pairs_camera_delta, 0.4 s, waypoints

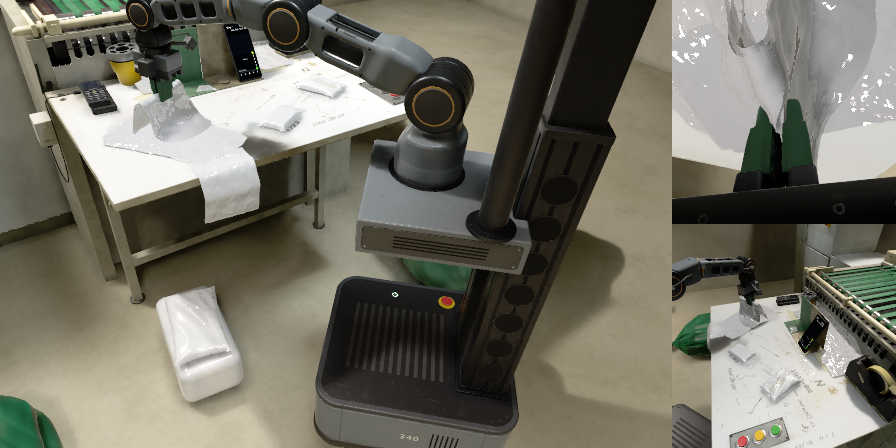R -406 -306 1213, -5 78 62, 91 29 -29, 4. Camera 1376, 4 -78 -62

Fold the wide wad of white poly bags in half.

position x=+11 y=-41 z=-29 rotation rx=+0.7 ry=-11.7 rz=-9.3 grip=-4
